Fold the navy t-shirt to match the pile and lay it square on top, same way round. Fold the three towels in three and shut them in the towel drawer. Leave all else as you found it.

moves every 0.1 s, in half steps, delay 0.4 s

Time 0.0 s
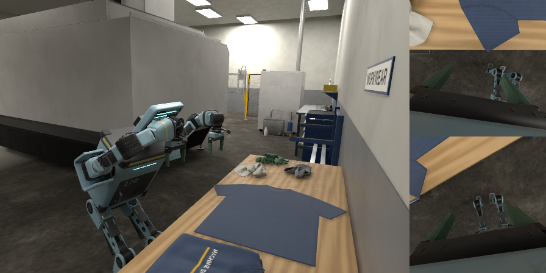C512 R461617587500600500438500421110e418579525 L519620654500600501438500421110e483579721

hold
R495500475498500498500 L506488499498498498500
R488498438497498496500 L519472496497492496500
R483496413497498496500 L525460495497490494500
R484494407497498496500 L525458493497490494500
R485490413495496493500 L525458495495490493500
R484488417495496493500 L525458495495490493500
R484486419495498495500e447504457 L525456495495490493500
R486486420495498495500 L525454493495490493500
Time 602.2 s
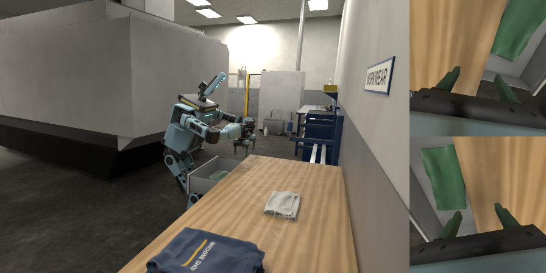C512 R571647735500600500592500460075e514598685 L593649785500600499408500540077e590600862

B499468500
B500467500
B500466500
B500464500
B499463500
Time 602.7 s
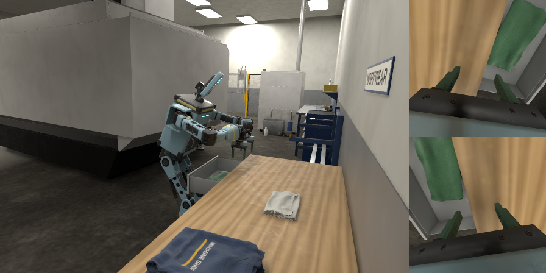C512 R565647720500600500592500461075e508598671 L587649771500600499408500540077e584600848

B499463501
B499462501
B500461500
B500460500
B500460500
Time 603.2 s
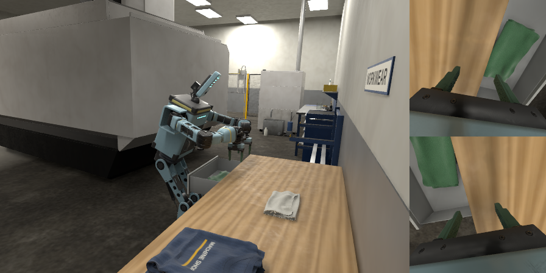C512 R557647702500600500592500461075e500598653 L579649753500600500408500540077e576600831

B499460500
B499460500
B500460501
B500460501
B500461500
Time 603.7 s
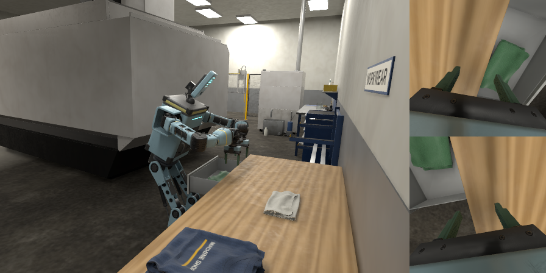C512 R548647682500600500592500461075e491598634 L570649733500600500408500540077e567600811

B499461500
B499461500
B499461500
B500462500
B500463501
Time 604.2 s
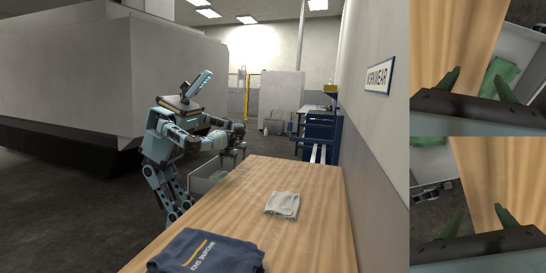C512 R539647662500600500592500461075e483598614 L561649713500600500408500539077e558600791

B500464501
B500465500
B499466500
B499467500
B500469500
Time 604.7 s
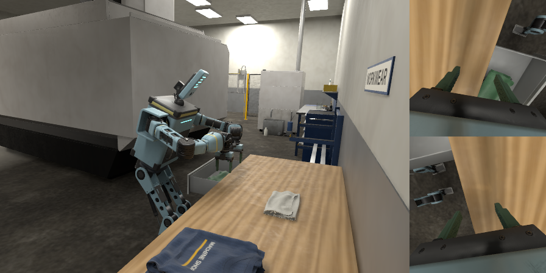C512 R531647643500600500592500461075e474598594 L553649694500600500408500539077e550600772

B500470500
B500471500
B500473500
B499475500
B499477501
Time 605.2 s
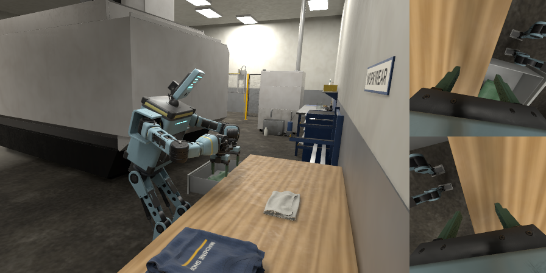C512 R524647627500600500592500461075e467598577 L546649678500600500408500539077e542600755

L500500502 B500478501
B500480500
B500482500
B500484500
B500486500
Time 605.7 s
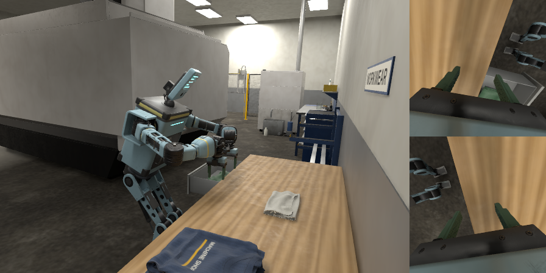C512 R518647614500600500592500461075e461598564 L540649665500600499408500539077e536600742

B500489500
B500491500
B500493500
B500495500
B500497500
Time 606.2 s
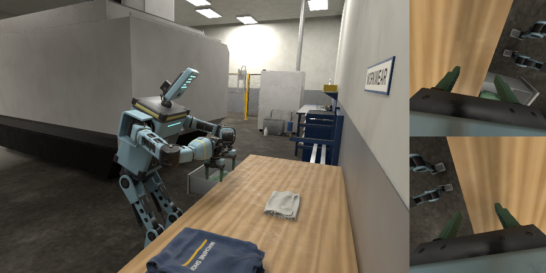C512 R515647606500600500592500461075e458598555 L536649657500600500408500539077e533600733

B501497500
B506493500
B515485500
B522478500
L503502492502500500500 B526474501
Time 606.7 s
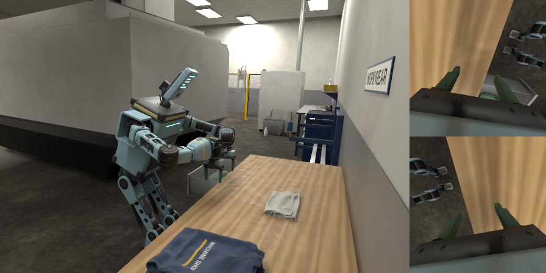C512 R514647603500600500592500461075e456598552 L535649654500600499408500539077e531600730

B525476501
B519481500
B510490500
B506498500
B511501500
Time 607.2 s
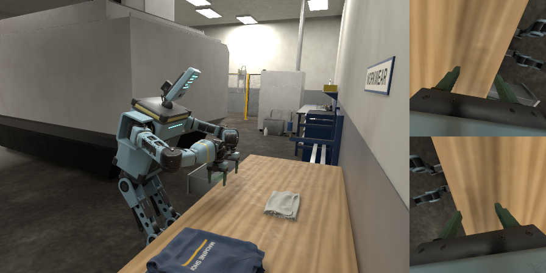C512 R519647590500600500592500461075e461598541 L541649641500600500408500539077e536600719

B523501500
B536500500
B548500500
B556500500
B561499500
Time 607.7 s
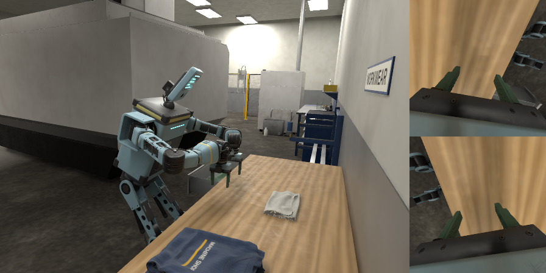C512 R523646585500600500592500461075e466598533 L545648636500600500408501539077e541600711

B563499500
B564500500
B562500500
B557500501
B549500501
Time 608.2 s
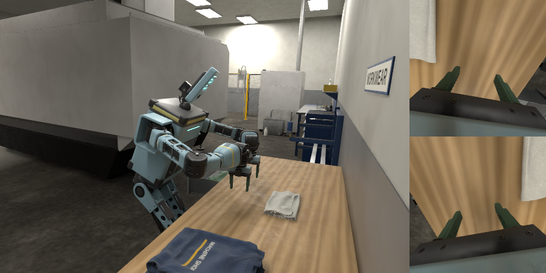C512 R551647573500600500592500461075e490598523 L572649624500600500408500539077e565600701

B540500500
L496498501 B530499500
B519500500
hold
hold
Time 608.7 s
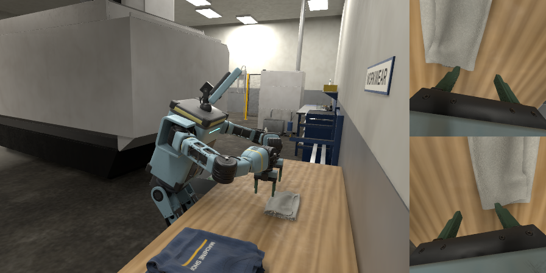C512 R580647561500600500592500461075e520598511 L601649612500600500408500539077e595600689

hold
hold
hold
hold
hold
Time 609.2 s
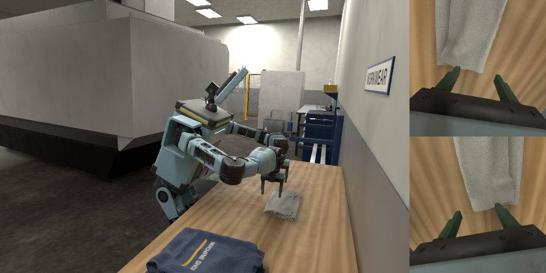C512 R585647559500600500592500461075e528598507 L607649610500600500408500539077e603600685

hold
hold
R506502497500500500496 L506502497500500500493
R538512485502500502500 L536512484502500502500
R570524471501502504490 L566524470501502504491
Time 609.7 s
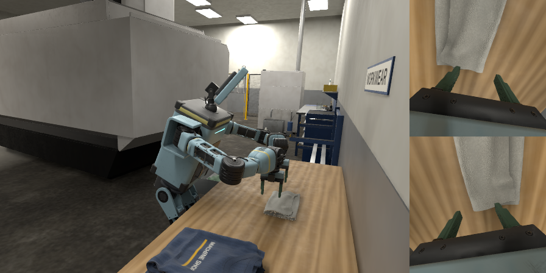C512 R585647559500600500592500461075e528598507 L607649610500600500408500539077e603600685

R579530466501502504500 L575530463501502506500
R573528469501500504495 L571528467501500504495
R560524475501500504500 L556526473501500504500
R547524482502502502500 L545524480501502504500
R536526484502502502500 L534524484502502502500
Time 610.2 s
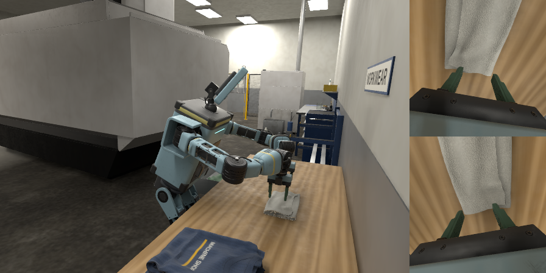C512 R595651554498600501592503461065e531598510 L617653605498600501408498539064e603600681

R528526487500500502497 L526524487502500502500
R521524491 L521526491
R517522492500500502500 L517524492500500502496
R513522496502500502500 L511522493
R508520497 L507520495502500500500
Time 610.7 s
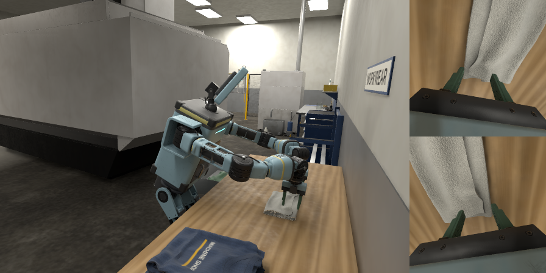C512 R609658548493600503591507460057e539599520 L630660599494600503409493540059e601600667

R502512498 L504514499502500500500
R500504500500500500500
hold
hold
hold
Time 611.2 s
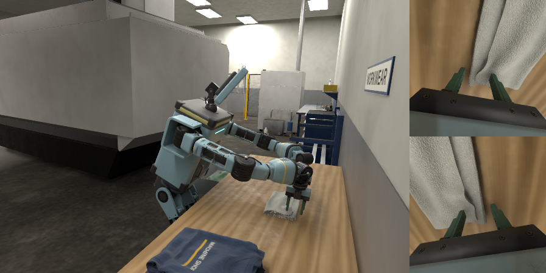C512 R613664547492600504591509460057e543601526 L634666597492600504409491540055e599602660

hold
R496508499 L500508500
R494514499 L500516500
R494516499 L500516500
R496512499 L500512500
R496512501 L500512500
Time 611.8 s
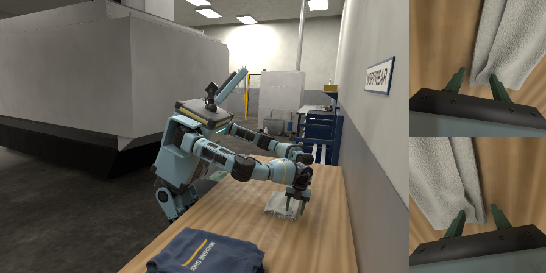C512 R613664547492600504591509460057e543601526 L634666597492600504409491540055e599602660

R498510500 L500512500
R498508500 L500508500
R500508500500500500494 L500508500500500500495
R498506500500500502500
R496504501500500502490 L498506502500500502491
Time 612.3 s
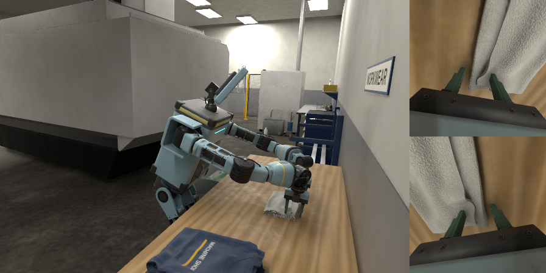C512 R611667547492600504591509460057e542603526 L634670598492600504409491540056e598603659

R498506502502500502500 L498506502
R498506500502500502495 L496506501502500502495
R494504501 L494506503
R494504501500500502493 L496506501500500500493
R494506503 L494506503500500502500
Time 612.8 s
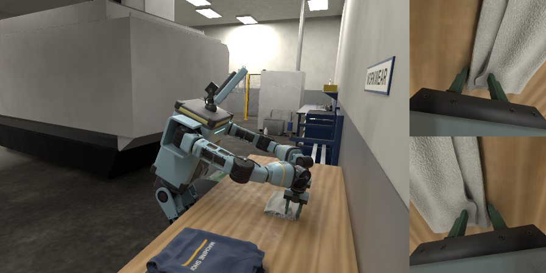C512 R611668547491599504591510460046e542603526 L634670598490599504409490540046e598604658

R494506501502500502495 L496506503502500502495
R494506501501500504500 L494506503502500502500
R494506501501500506494 L494506501501500504493
R494504503501500506500 L494506503503500506500
R494504501503500504494 L494506503503500506494
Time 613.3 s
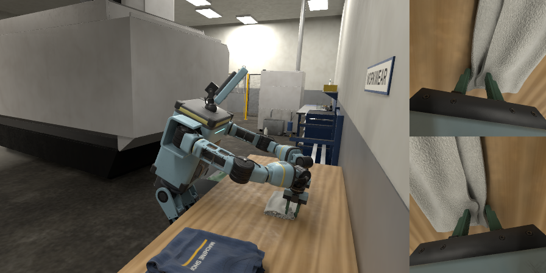C512 R609668548489599505591513460031e542604526 L632670598488599505409487540030e598604659

R494506503503500504500 L492506503503500506500
R492506503501500506490 L492506503503500506490
R492504503501500506500 L493504505
R492506501501500504493 L493504505502500502493
R494506501501500504494 L494504503501500504494
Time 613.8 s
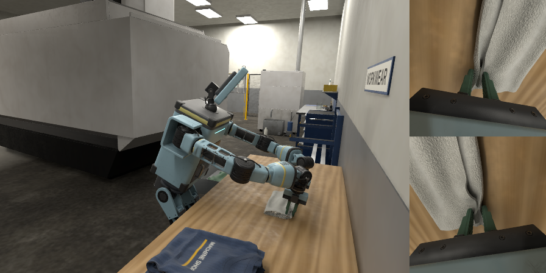C512 R608668548484598508590518461020e542604527 L631670599484598507410482539020e597604657

R494508499499500504495e500496500 L494506501
R494508499500500502495 L496506501
hold
hold
hold
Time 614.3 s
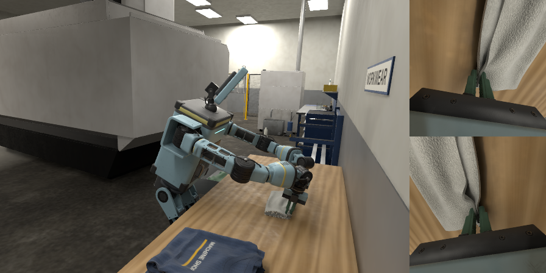C512 R606667549480598509590522461009e543604528 L629670600480598508410479539008e597604657

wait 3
R496502498 L498498502
R496494499498500500500 L498490502500500500500
R494486499 L496484501500500498500
R494480499 L496478503e510486517
R494476501500500498500 L496474503
R494472503 L494472503498500498500
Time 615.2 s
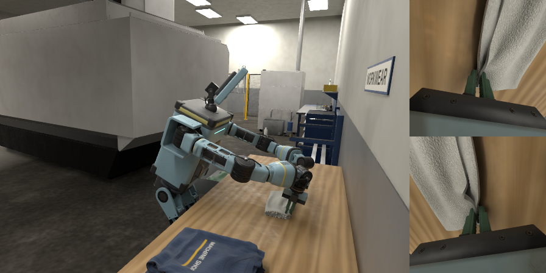C512 R606667549480598509590522461008e543603527 L629669600480598509410479539008e597604657

R491468505498500498500 L490470503
R487466504498500498500 L489466507499500496500
R483466506498502498500 L485464508499500496500
R481462510499502496500 L481462510499500496500
R478460511499500496500 L479462509
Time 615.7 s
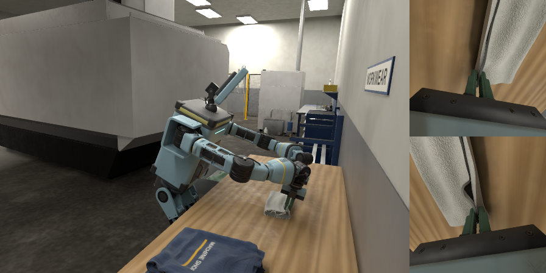C512 R605661550482598508590520461007e541601523 L627663600482598508410480539007e599601662

R475462509498500498500 L476462511498500498500
R472464511499500496500 L474464513499500496500
R472464513499500496500e485482476 L472464515499500494500
R470464514499500496500 L470464514499500494500
R468466514497500496500 L468466514497500496500
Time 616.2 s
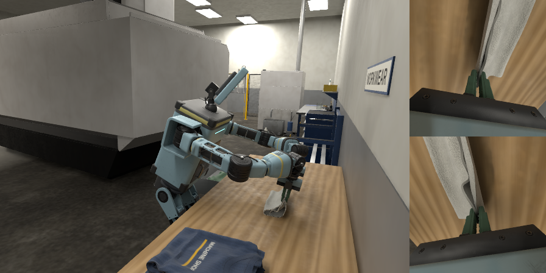C512 R600651552486599506591516461007e537598517 L623653602485599507409484539007e602599669

R468468514497500496500 L468468514497500496500e505484527
R470470514499500494500 L470470514499500496500e507474525
R472470513499500494500 L474470513499500494500e507468521
R474474511497500496500 L476474511499500494500e506476519
R479472509497502494500 L479474509497500494500e502482516
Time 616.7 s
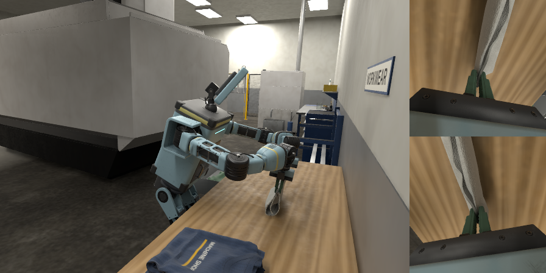C512 R592641555490599504591511460007e533594511 L615643606491599504409490540007e603597677

R479476509497502494500 L479476509497500496500
R481476508497500494500e493478489 L481474508497500494500
R483480506497500494500e494470487 L483480508499500494500
R490486503e495476491 L489488505
hold
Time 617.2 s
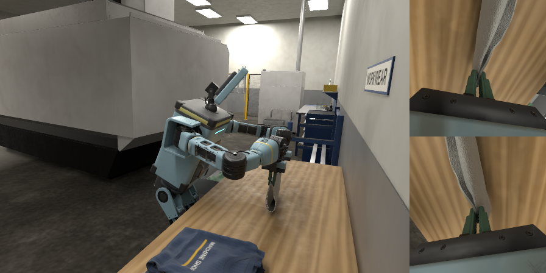C512 R584633559496600502592505460007e530591507 L607635609496600502408496540007e605590683

hold
hold
hold
hold
hold
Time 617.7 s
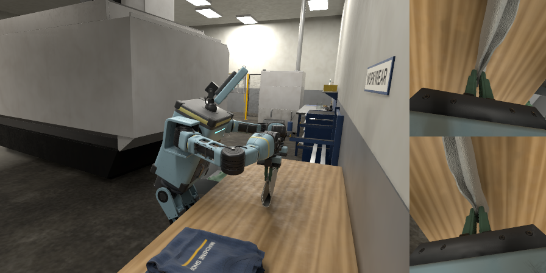C512 R581628560500600500592500460007e529586505 L604631611500600500408500540007e605589685

hold
hold
hold
hold
hold
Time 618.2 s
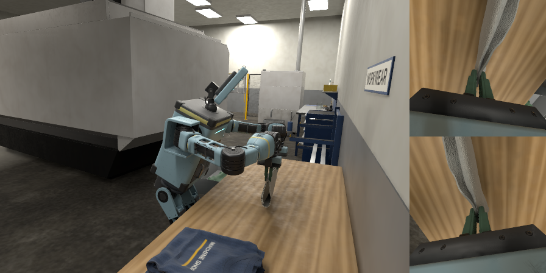C512 R581628560500600500592500460007e529586505 L604631611500600500408500540007e605589685

hold
hold
hold
hold
hold
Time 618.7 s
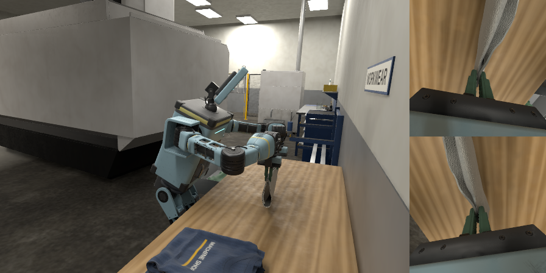C512 R581628560500600500592500460007e529586505 L604631611500600500408500540007e605589685

hold
hold
hold
hold
hold
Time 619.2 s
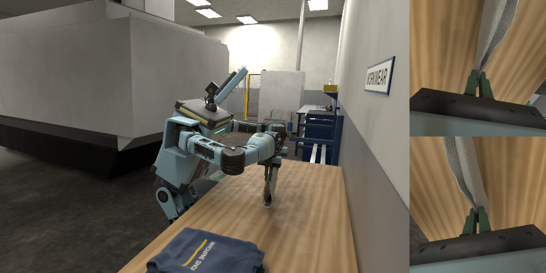C512 R581628560500600500592500460007e529586505 L604631611500600500408500540007e605589685

hold
hold
hold
B495500500
B485500500
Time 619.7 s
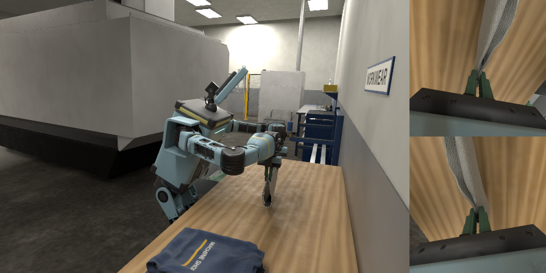C512 R581628560500600500592500460007e529586505 L604631611500600500408500540007e605589685

B473500500
B461501499
B452501499
B445501499
B439501500
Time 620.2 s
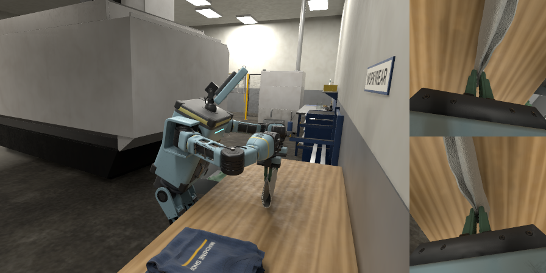C512 R579629561499600500592501460007e526586506 L602632611499600501408499540007e603589686

B436501500
R498498502 B437501499
B439501499
B444500499
B451500499
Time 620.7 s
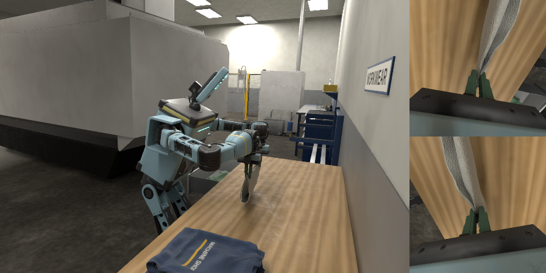C512 R554629572500600500591500460007e501586516 L577631622500600500408500540007e578589697

B460501500
B470501500
B482500500
B492501500
B493506500
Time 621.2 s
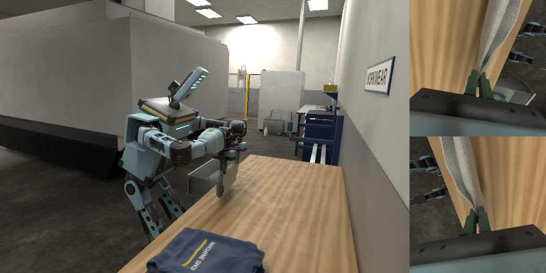C512 R523628584500600500591500459007e471586529 L547631635500600500408500540007e549589709

B486514499
B477521499
B472525500
B471526500
B476522500
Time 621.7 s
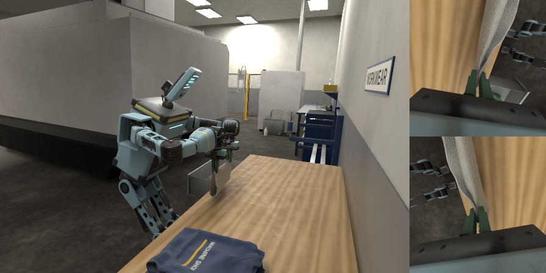C512 R515629588500600500591500459007e463586534 L538631639500600501408500540007e540589714

B485513500
B495505500
B500502500
B501505500
L502500502 B501510500
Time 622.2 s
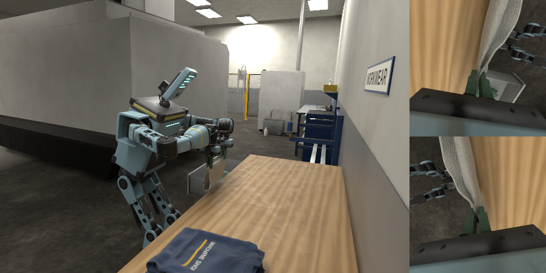C512 R507628606500600500591500459007e455586551 L530631657500600500409500540007e533589731

B500514500
B499518500
B499522500
B500525500
B500527500
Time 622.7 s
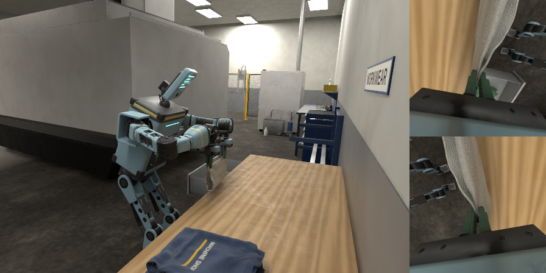C512 R508629609500600500591500459007e455586554 L531631659500600501409500540007e533589734

B500530500
B500532500
B500534500
B499536500
B499537500
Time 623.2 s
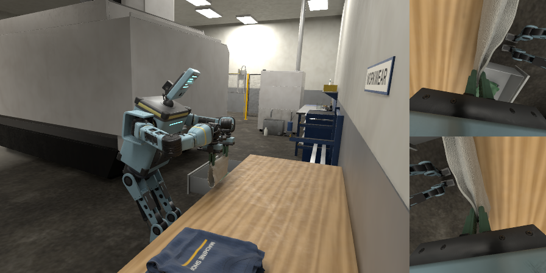C512 R512628621500600500591500459007e460586566 L536631671500600500409500540007e538589746

B500538500
B500538500
B500538500
B500537500
B500536500
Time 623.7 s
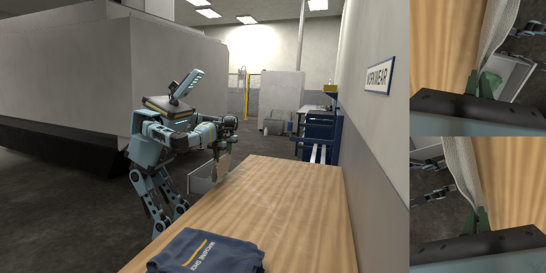C512 R520629638500600500591500459007e467586583 L543631689500600500409500540007e545589763

B500535500
B500534500
B499532500
B499529500
B500526500
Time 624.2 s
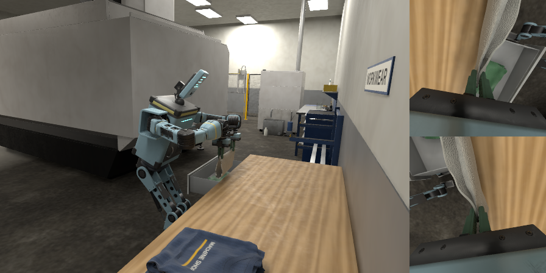C512 R528628657500600500591500459007e475586602 L551631708500600500409500540007e553589782

B500524500
B500521500
B500517500
B500513500
B500509500
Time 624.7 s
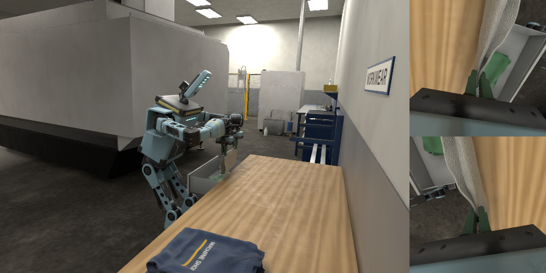C512 R534628673500600500591500459007e482586618 L557631724500600500409500540007e559589798

B500505500
hold
hold
hold
hold
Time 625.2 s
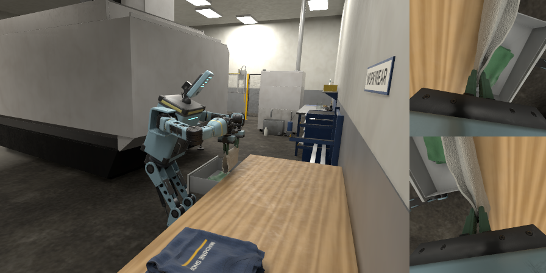C512 R538628681500600500591500459007e485586626 L561631732500600500409500540007e563589806

hold
hold
hold
hold
hold
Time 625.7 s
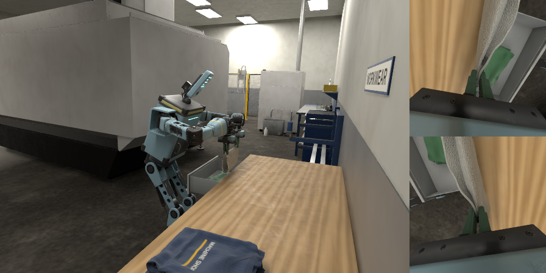C512 R538628681500600500591500459007e485586626 L561631732500600500409500540007e563589806

R506500531 L506500531
R510500562498500498500 L510500562498500498500
R513500574 L514502576
R511500572499498496500 L515502574498498498500
R511502568 L513502568
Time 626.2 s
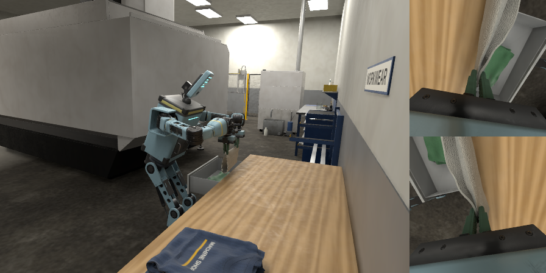C512 R538629681500600500591500459007e485586626 L561631732500600500409500540007e563589806

R512502566 L512502566500500498500
R512504566498500498500 L514502566500500498500
R509506568 L514504566
R509510570499500496500e530498550 L513510568500500498500
R511520570e529500554 L515518571
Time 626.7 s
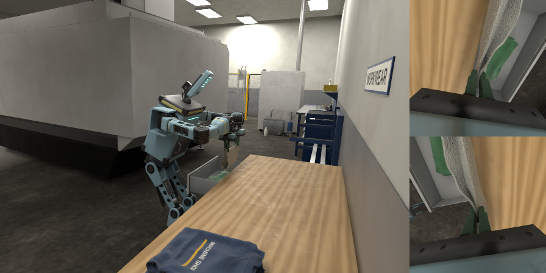C512 R541629700502600499592498460007e496587638 L564631750501600499408502540007e560589825

R511530570499500496500 L517530571501500496500
R509540568 L516542567e464498562
R509544556499500496500 L513546554498500498500
R507548541 L511546540498500498500
R503546525 L507546525
